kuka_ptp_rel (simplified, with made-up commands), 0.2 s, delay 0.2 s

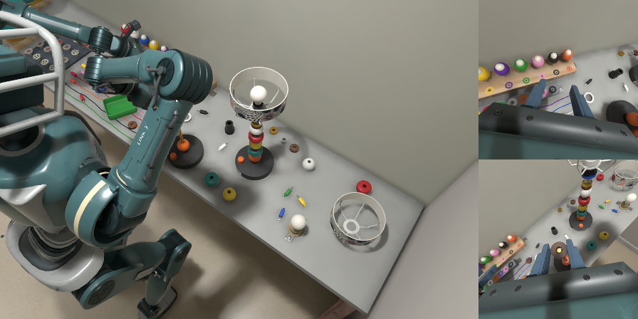R joints 136 9 -108 123 -84 94 137, 375 -68 279, 59 -39 -71, -55 -84 0, 31. L joints 112 53 -123 117 -120 35 51, 531 163 160, 61 -35 -71, -50 -87 0, 47. Torso joints 323. Base. Camera -42 -616 1026, 42 32 -85, 60 -80 -1

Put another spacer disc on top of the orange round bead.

R: PTP_REL {A1 -4.37, A2 -3.12, A3 -4.09, A4 1.07, A5 -4.81, A6 -2.13, A7 5.57}
R: GRIP(24.7)
